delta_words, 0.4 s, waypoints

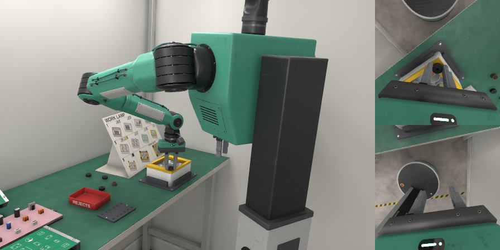R 174 455 1362, 0 100 0, 49 0 87, 56. L -41 541 1384, 1 100 0, -97 1 -26, 24. Base. Camera 635, 1 24 97, 100 -6 0

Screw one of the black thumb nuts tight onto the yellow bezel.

R right 0 tipaway 0 L right 0 tipaway 1 cw 46 close 24 B500500500
